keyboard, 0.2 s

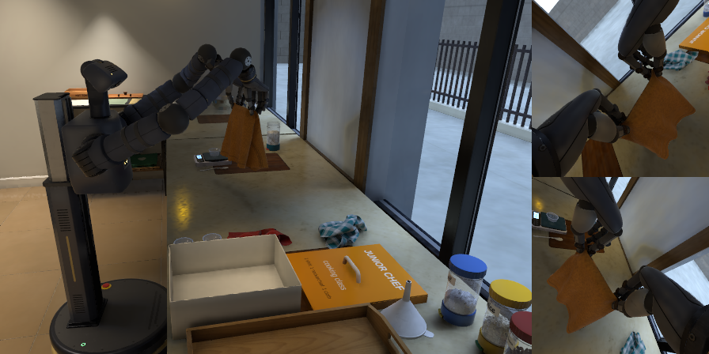R -43 307 1504, 1 100 2, 48 -2 88, 2, tips 15 36 126, 22 53 126, 4 53 127, -13 47 122, -28 49 110. L -111 306 1610, 3 100 0, -100 3 -6, 3, tips 16 -33 126, 21 -51 126, 4 -52 126, -13 -48 121, -28 -49 110. Base. Camera 707, 1 35 94, 100 -1 0

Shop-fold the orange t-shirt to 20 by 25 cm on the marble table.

R> d9 f5 w13 i1 x2 L> d8 f5 w13 l1 x3
